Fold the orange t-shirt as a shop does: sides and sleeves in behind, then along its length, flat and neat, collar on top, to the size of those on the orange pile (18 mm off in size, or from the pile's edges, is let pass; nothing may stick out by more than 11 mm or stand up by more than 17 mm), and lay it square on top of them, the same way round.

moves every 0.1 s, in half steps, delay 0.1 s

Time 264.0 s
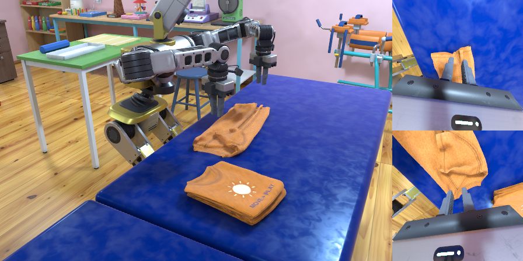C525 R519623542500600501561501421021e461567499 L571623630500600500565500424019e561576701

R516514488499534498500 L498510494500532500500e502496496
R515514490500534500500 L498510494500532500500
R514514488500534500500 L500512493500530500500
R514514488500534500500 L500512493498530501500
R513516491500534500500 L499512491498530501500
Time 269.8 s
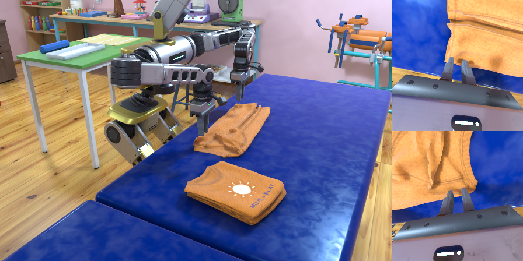C525 R505641543500600500454500411020e452571496 L547642629501600500455500411019e562581699

R486526508 L491522504
R491526504 L495522503
R491526504 L497522502
R491524504 L497524502
R493522505 L498522501
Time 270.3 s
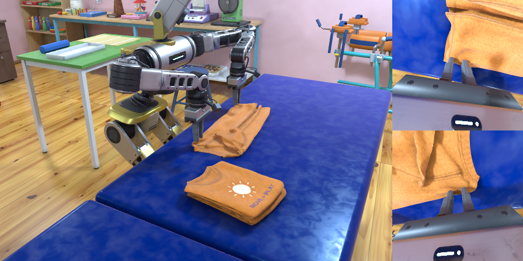C525 R501648544500600500454500411020e452574495 L545647630500600500454500411019e563584699

R493518505 L498518501
R494514502 L500516500
R496512501 L500512500
L500508500
R496508501
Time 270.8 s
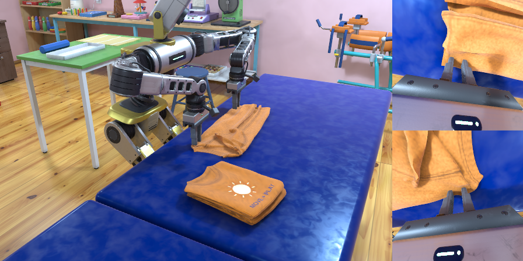C525 R500652545501600500454500411020e452576495 L545651630501600500454500411019e563585699

hold
hold
R498494501 L500492500
R498478501 L500478500
R500458500 L500458500
